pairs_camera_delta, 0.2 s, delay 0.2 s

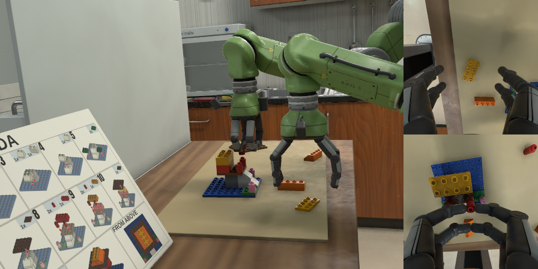R 117 43 1081, 8 98 20, 35 -22 91, 11, tips 18 -13 130, 18 13 130, -18 7 127, -18 -7 128. L 220 92 916, 8 98 20, -95 2 32, 99, tips 19 58 147, 18 -58 147, -18 -57 147, -18 58 147. Base. Camera 366, -8 -98 -20

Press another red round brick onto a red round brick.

R: position x=+1 y=+6 z=+0 rotation rx=+0.1 ry=-0.4 rz=+1.7 grip=-11 thumb thumb_x=+0 thumb_y=+4 thumb_z=-2 index index_x=-1 index_y=-8 index_z=-4 middle middle_x=+0 middle_y=-2 middle_z=-1 ring ring_x=+0 ring_y=+2 ring_z=-1 | L: position x=+0 y=+0 z=+0 grip=+1 thumb thumb_x=+0 thumb_y=+0 thumb_z=+0 index index_x=+0 index_y=+0 index_z=+0 middle middle_x=+0 middle_y=+0 middle_z=+0 ring ring_x=+0 ring_y=+0 ring_z=+0 | base forward=+0 left=+0 turn_left=+0.0
